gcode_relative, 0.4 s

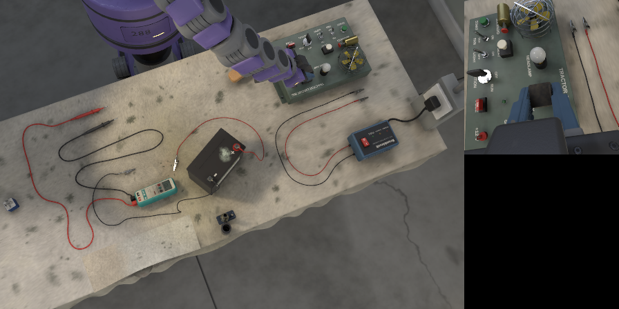R 428 424 106, -10 66 -75, 99 11 -3, 28. Camera 907 9 1303, -24 11 -97, 27 96 4

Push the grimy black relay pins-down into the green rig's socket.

G91 G1 X-0.7 Y3.4 Z-7.9 A0.2 B0.5 C0.7 S0.4
